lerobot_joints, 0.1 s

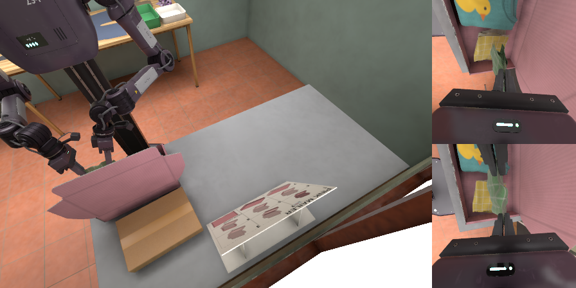R joints -20 8 -5 120 -45 -73 143, 382 -129 212, 33 17 -93, 94 1 34, 3. L joints 6 22 -45 111 -42 -62 1, 377 -33 217, 33 -36 -87, 94 2 34, 3. Torso joints 944. Base. Camera 929 186 885, -51 23 -83, 47 88 -4
{"right_j1.pos": -20.3, "right_j2.pos": 7.9, "right_j3.pos": -5.1, "right_j4.pos": 120.0, "right_j5.pos": -45.4, "right_j6.pos": -72.7, "right_j7.pos": 142.6, "right_grip.pos": 2, "left_j1.pos": 5.8, "left_j2.pos": 22.3, "left_j3.pos": -44.8, "left_j4.pos": 111.1, "left_j5.pos": -41.9, "left_j6.pos": -62.2, "left_j7.pos": 1.4, "left_grip.pos": 2, "t1.pos": 944.0, "forward.pos": 0.0, "left.pos": 0.0, "turn_left.pos": 0.0}

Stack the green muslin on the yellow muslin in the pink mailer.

{"right_j1.pos": -19.5, "right_j2.pos": 15.2, "right_j3.pos": -9.4, "right_j4.pos": 119.0, "right_j5.pos": -37.5, "right_j6.pos": -67.1, "right_j7.pos": 142.8, "right_grip.pos": 0, "left_j1.pos": 9.5, "left_j2.pos": 24.9, "left_j3.pos": -50.5, "left_j4.pos": 109.3, "left_j5.pos": -32.8, "left_j6.pos": -59.5, "left_j7.pos": -2.8, "left_grip.pos": 1, "t1.pos": 944.0, "forward.pos": 0.0, "left.pos": 0.2, "turn_left.pos": 0.0}
